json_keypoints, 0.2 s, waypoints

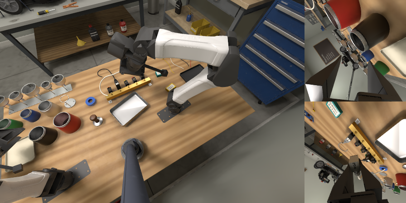R 265 -213 992, 56 0 -83, -68 57 -46, 21. L 302 356 931, 72 -53 -45, 13 74 -66, 75. Camera -107 -36 1446, 39 -26 -88, -56 -83 0
{"right": {"points": [198.2, -213.3, 1092.1, 278.9, -224.8, 1001.8, 251.3, -201.6, 983.2]}, "left": {"points": [216.0, 419.1, 985.5, 308.2, 390.7, 899.8, 296.3, 320.7, 962.8]}}

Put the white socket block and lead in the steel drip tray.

{"right": {"points": [183.9, -229.8, 1083.4, 261.8, -228.8, 990.9, 239.0, -214.0, 976.9]}, "left": {"points": [216.1, 419.1, 985.5, 308.2, 390.7, 899.8, 296.3, 320.6, 962.8]}}
